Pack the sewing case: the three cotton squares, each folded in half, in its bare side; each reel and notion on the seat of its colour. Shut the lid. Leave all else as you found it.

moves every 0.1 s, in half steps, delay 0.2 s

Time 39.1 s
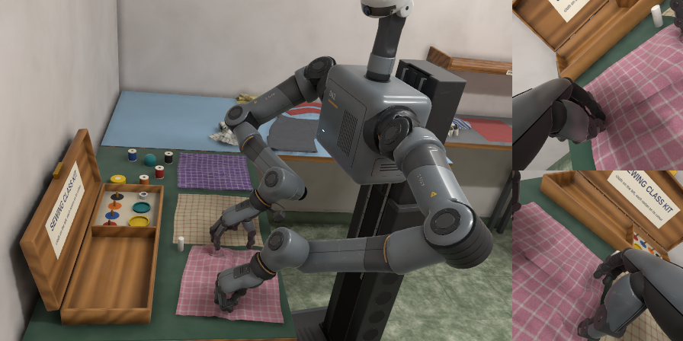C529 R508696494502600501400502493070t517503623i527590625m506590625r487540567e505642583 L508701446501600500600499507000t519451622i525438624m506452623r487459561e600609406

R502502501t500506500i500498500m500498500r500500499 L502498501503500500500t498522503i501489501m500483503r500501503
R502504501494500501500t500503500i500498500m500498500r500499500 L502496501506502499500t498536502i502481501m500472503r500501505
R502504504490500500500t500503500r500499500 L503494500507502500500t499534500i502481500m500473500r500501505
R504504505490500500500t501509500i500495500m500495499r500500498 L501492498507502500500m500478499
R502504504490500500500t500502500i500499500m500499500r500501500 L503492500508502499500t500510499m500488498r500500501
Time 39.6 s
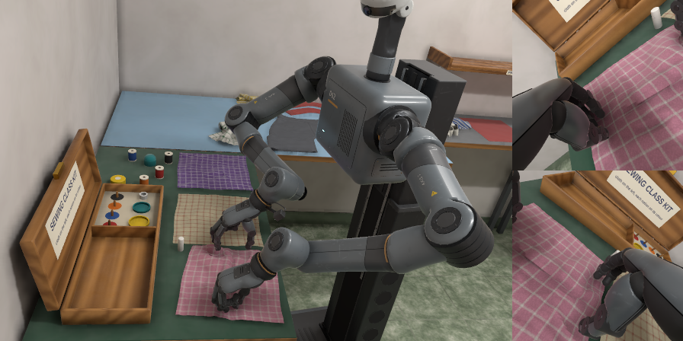C529 R508696494502600497400502493064t517507623i527588625m506588625r487540566e505643585 L508701446501600503600498506032t517476624i526424625m506431626r487460565e601608406

R502506504488500499500t500507500i500496500m500496500r500501499 L503494500510502500500
R502506504488500499500t500496500i500499500m500500501r500500501 L503494500510502500500
R502506504490500500500i500499500 L503496500508502499500
R502506501492500501500i500501500m500501500 L503498500506502499500
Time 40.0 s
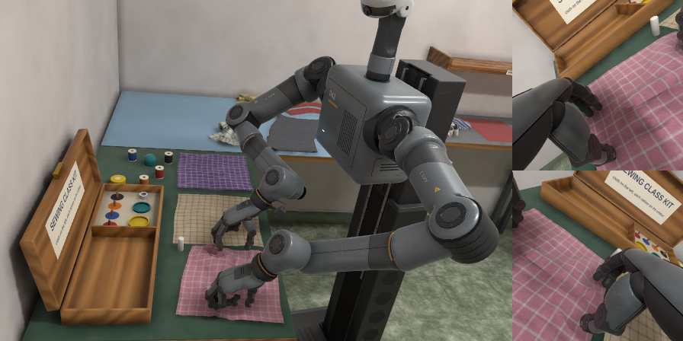C529 R509697495503599489400502493055t517513624i527584625m506585625r487541566e506643590 L509699446501599510600498504060t517492623i527416625m506415624r487460567e602605406

R502506501 L503500500506500499500
R500506503496500499500 L503502500506500499500
R502508501 L503504500504500501500
R502508501497500500500 L503504500504500501500
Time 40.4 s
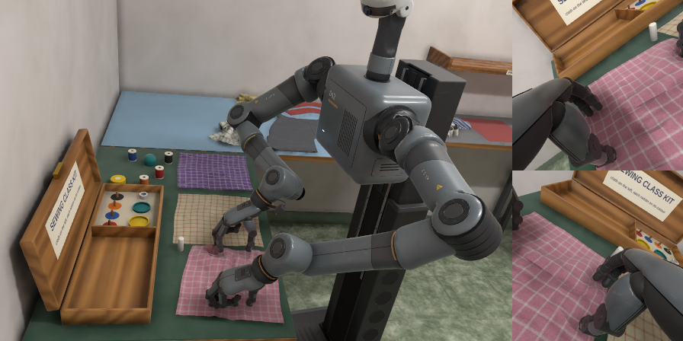C529 R509698495502599484400501493060t517509624i527585625m506585625r487540566e507644592 L509699446502599515600497504060t517492623i527415625m506415624r487460567e602604406

R500506500497500500500 L502504501
R500508500497500500500 L502506501503500500500
R500508500497500500500 L502508501504500501500
R502506501e498498503 L503508500
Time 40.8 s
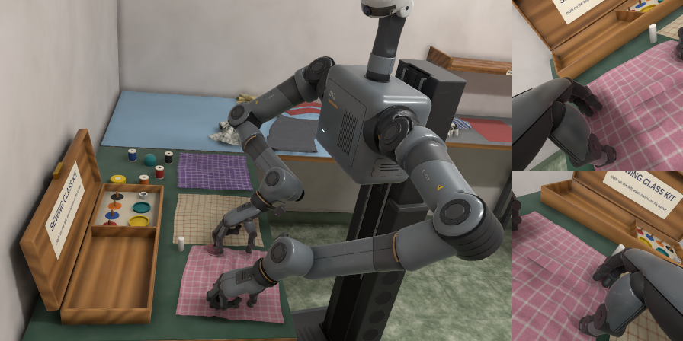C529 R509700495503598481400501493060t517508624i527585625m506585625r487540566e507645593 L510700446502598518600498503060t517492623i527415625m506415624r487460567e603605406

R500504503498500499500e496496502 L503506500503500500500
R499504502 L502504501503500500500
R500504500498500499500
L500502500
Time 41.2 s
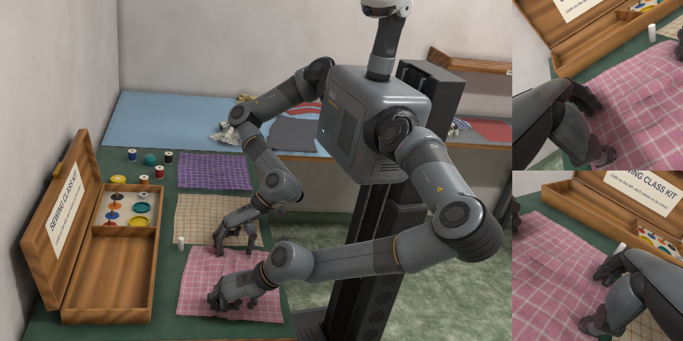C529 R509701495503598480400502493060t517508624i527585625m506585625r487540566e507644593 L510701446502598520600498503060t517492623i527415625m506415624r487460567e603606406

hold
hold
hold
R500502500
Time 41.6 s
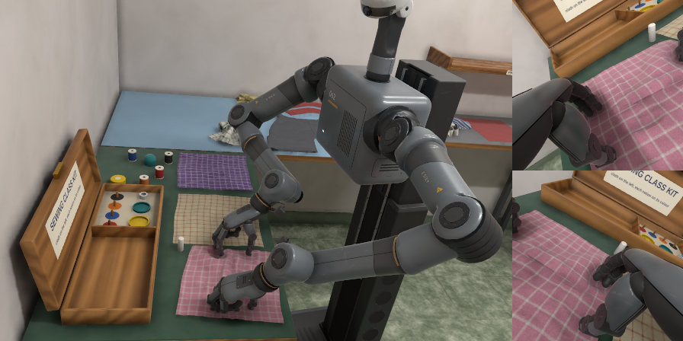C529 R509702495503598480400502493060t517508624i527585625m506585625r487540566e507645594 L510702446502598521600498503060t517492623i527415625m506415624r487460567e603606406

L500502503
R500504500 L500504500
L500504500
R500504500 L500504500
L500506500
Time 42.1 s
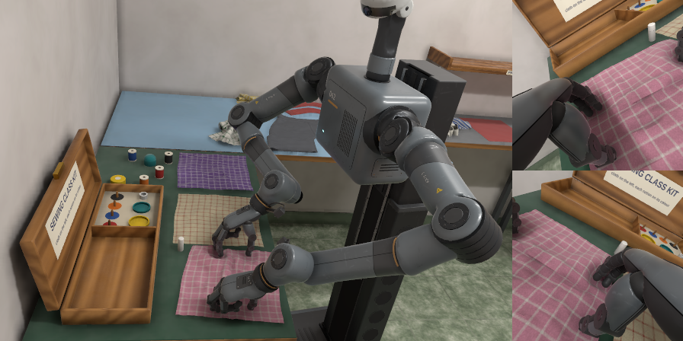C529 R509702495503598480400502493060t517508624i527585625m506585625r487540566e507645594 L510702447502598521600498503060t517492623i527415625m506415624r487460567e603606406

R502504501
Lm500499501
hold
hold
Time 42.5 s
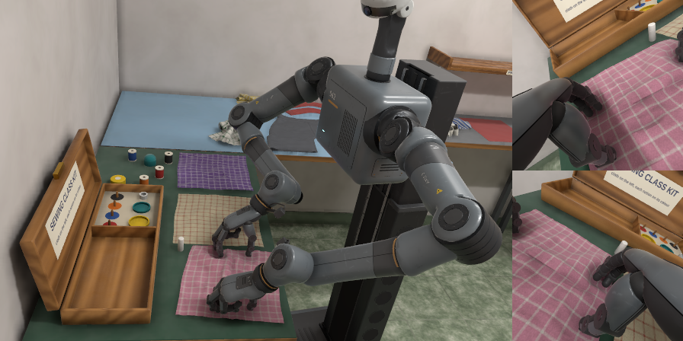C529 R509703495503598479400501493060t517508624i527585625m506585624r487540566e507645593 L510702447501598520600498503060t517492623i527415625m506416624r487460567e603607406

L503506500
R499504502
Lm500498502
hold
R500504500500502500500
L502506501m500497501
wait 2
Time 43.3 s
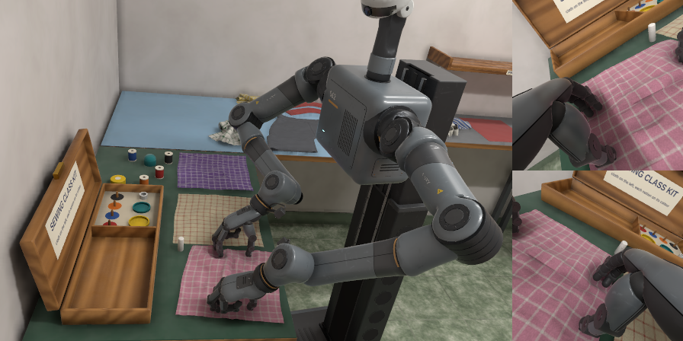C529 R509703495502598479400501493060t517508624i527585625m506585624r487540566e508645593 L510702447501598520600499503060t517492623i527415625m506416625r487460567e603607406

Rt500506500i499494500m500494500 Lt500493500i500505500m500505500
Rt500512500i499489500m500489500 Lt500488501i499510500m500511500
Rt500512500i499488500m500488500 L503504500t500487501i499511500m500512500
R502504501t500511500i499488500m500488500 Lt500489500i499512500m500512500
Rt500510500m500488500 Lt500490500m500512500
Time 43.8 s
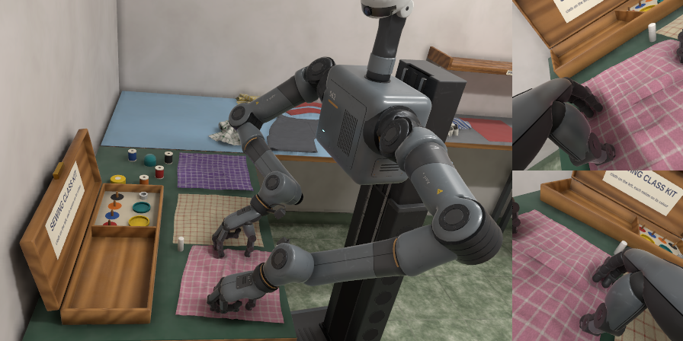C529 R509703495502598479400500494046t517516624i526577625m506580624r487540566e508645593 L510702447501598520600499503046t517484624i526422625m506420625r487460567e603607406

Rt500508500i499495500m500490500 L503504500t500497500i499506500m500506500
Rt500503500i500496500m500495500 Lt500497500i500505500m500506500
Rt500499500i500499500m500499500 Lt500497499i500503499m500502499
Rt500507498i500495499m500496499r500500499 Lt501487496i499507498m500507497r500500498
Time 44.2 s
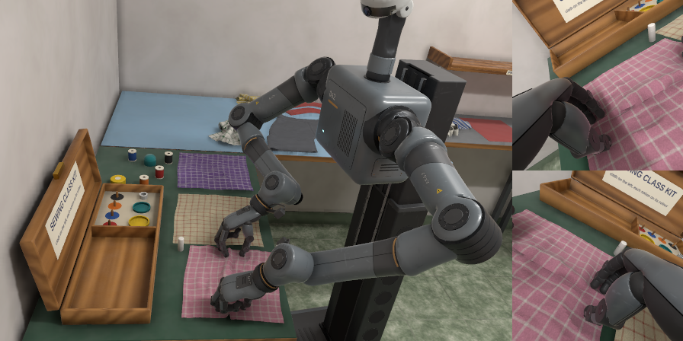C529 R509703495502598479400500494025t517527624i525567625m506569625r487540566e508645593 L510702447501598520600498503026t517475624i525432625m506431625r487460567e603607406

Rt501518495i499491497m500491497r500500497 L503504500t502477493i499512497m500512496r500500497
Rt503526491i499486496m500486495 Lt502478492i499511497m500511496r500500497
Rt502520493r500500497 L500502500t501487496m500507498r500500497
Rt499486504i501507502m500505503r500500503 L500504500t498516505i501491502m500492503r500500503
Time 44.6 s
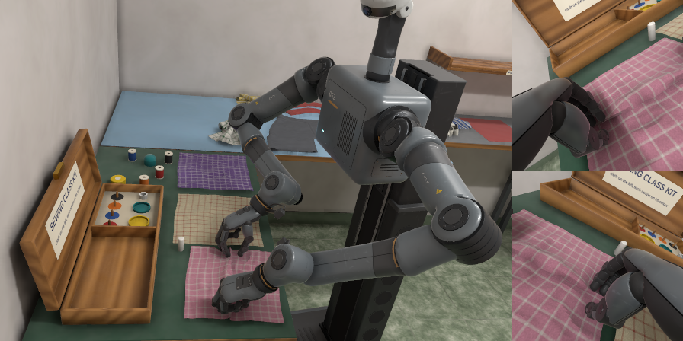C529 R509703495502598479400501493007t517538621i525560623m506563623r487540564e508645593 L510703447502598521600498503000t518458619i525442623m506441622r487460564e603607406

R500502500t498478507i501510503 L500504500
Rt498475507 L500504500m500491504
Rt499492502i500503501m500505502 Lm500491504
Rt500501500m500505502 Lm500491504
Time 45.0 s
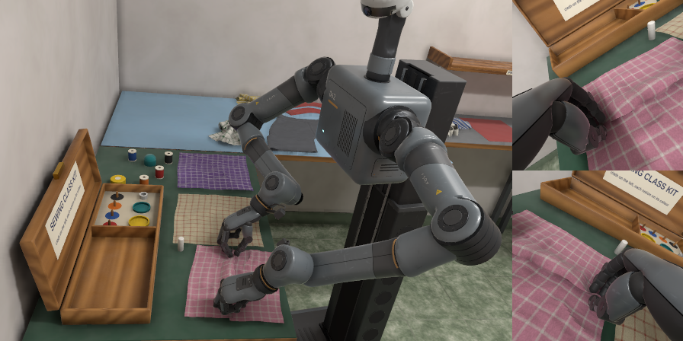C529 R509703495502598479400501494015t517531623i525564625m506561623r487540566e508645593 L510703447501598521600498503013t517468623i525436624m506441622r487460566e603607406

Rt501504499m500506502 Lm500490504
Lm500488505
Rm500507503 Lm500487505
Rt500504500i500496500m500502502 Lt500497500i500502500m500494504
Rt500506500i499494500m500498502 L498504499t500495500i500504500m500499503
Ri499494500m500497501 Lm500500502
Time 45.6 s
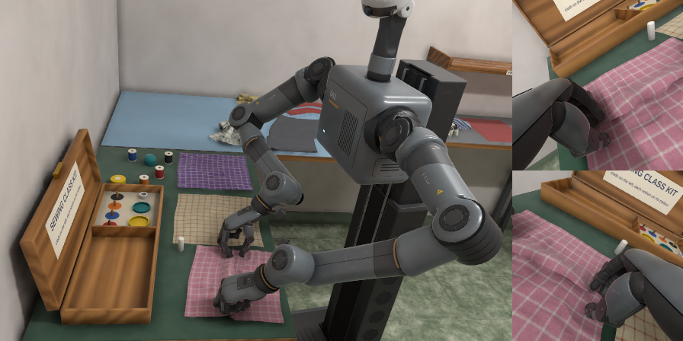C529 R510703495502598479400501494018t517529624i525565625m506563624r487540567e508645593 L511703447501598520600498503017t517471623i525435624m506440622r487460567e603607406

Rt500506500i499493500m500496501 L498504499t500496500i500504500m500501502
R500504500t500505500i499493500m500496501 Lt500496500i500504500m500502502
R502502501t500505500i499493500m500496501 Lt500496500i500504500
Rt500506500i499493499m500495500 Lt500496500i500504500m500502501
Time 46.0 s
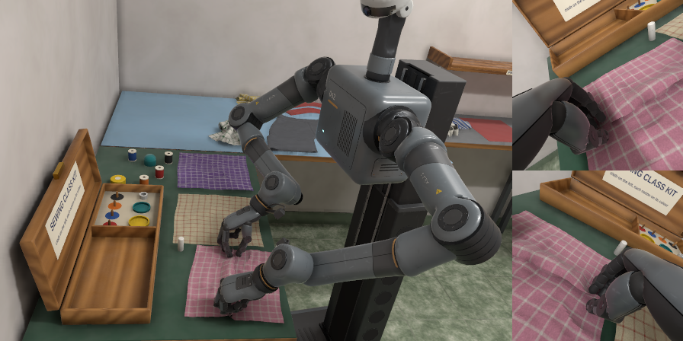C529 R509703495502598479400501494005t517536624i524556625m506559625r487540567e508645593 L510703447501598520600498503007t517465623i525440624m506444623r487460567e603607406

Rt500505500i499493499m500494500 L503504500t500496500i500504500m500503501
Rt500506499m500494499 Lt500496500i500505500m500503501
R503502500t500508499m500494499 Lt500496500i500505500m500503501
Rt500504499i500497499m500494499 Lt500496500i500505500m500504501
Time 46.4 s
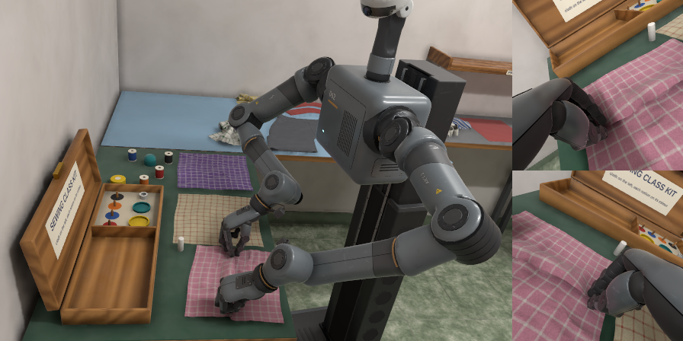C529 R509703495502598479400501494000t517539625i524551625m506554625r487540567e508645594 L510703447501598520600498503000t517460623i524445625m506447624r487460567e603607406

Rt501505499i500497499m500499500 L503504500t500496500i500505499m500504500
Rt502514496i499494498m500495498r500500499 Lt500494500i500506499m500504500
Rt503522492i499491496m500492495r500500497 Lt501494498i500504499m500502499
Rt503526490i499488495m500490494 L503504500t502485495i499508497m500506497r500500497
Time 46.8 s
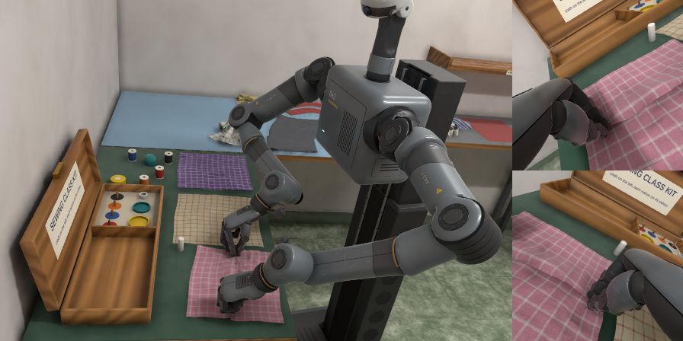C529 R509703495502598479400501494000t516539625i524549624m506552625r487540567e508645593 L510702447501598520600498503000t516460625i524448625m506450625r487460567e603607406

Rr500500497 Lt503478491i499512495m500510495
Rr500500497 Lt503477491i499513495r500500497
R500502500r500500497 Lm500510495r500500497
Rr500500497 Lr500500497
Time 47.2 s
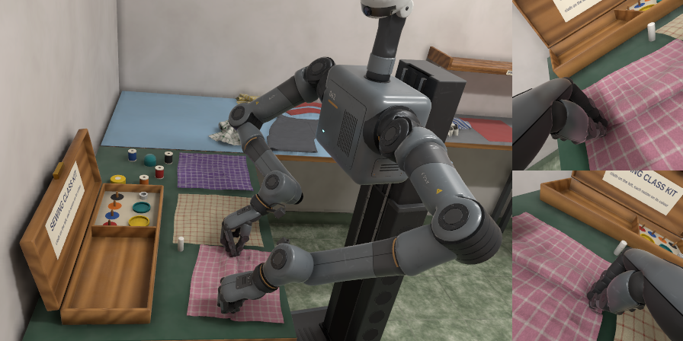C529 R509703495502598479400501494000t515541624i523547624m506552625r487540563e508645593 L510702447501598520600498503000t516457624i524449625m506452624r487460564e603607406

Rr500500497 Lr500500497
Lr500500497
Rr500501497
Lr500499497
